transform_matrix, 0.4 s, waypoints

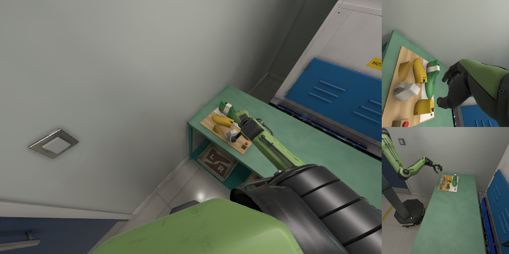R 442 -421 235, 11 -47 -87, 99 -4 14, 42, tips 16 20 124, 24 77 125, 6 77 125, -10 40 65. Base. Camera 116 -23 843, 53 -18 -83, -31 -95 0
matrix: 0.105 0.989 0.108 0.442 0.880 -0.042 -0.473 -0.421 -0.464 0.145 -0.874 0.235; gripper: 0.042; thumb: 0.016 0.020 0.124; index: 0.024 0.077 0.125; middle: 0.006 0.077 0.125; ring: -0.010 0.040 0.065
base: 0.000 0.000 0.000

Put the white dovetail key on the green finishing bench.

matrix: 0.026 0.999 -0.021 0.478 0.854 -0.033 -0.519 -0.406 -0.519 -0.004 -0.855 0.241; gripper: 0.054; thumb: 0.015 0.012 0.124; index: 0.024 0.081 0.125; middle: 0.006 0.081 0.125
